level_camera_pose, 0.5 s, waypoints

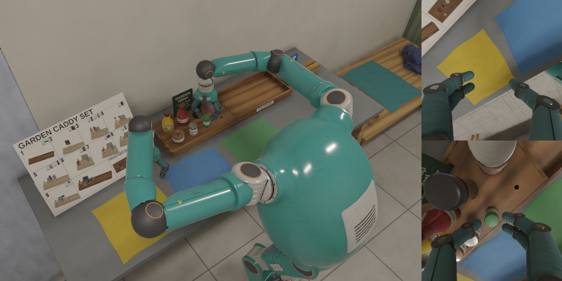R -23 1154 1182, 0 100 0, 99 0 -14, 36, tips 0 -27 145, 12 26 146, -12 26 146. L -209 1070 809, 0 100 1, 100 0 -3, 60, tips 0 39 146, 12 -38 146, -12 -38 147. Base. Camera 2074, 0 74 67, 100 0 0
R494789545500600500599500486036t500500500i500500500m500500500 L448768452500600501600500497060t500500500i500500500m500500500 B500500500

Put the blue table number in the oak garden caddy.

R508774553500600500597500475036 Lt500501500
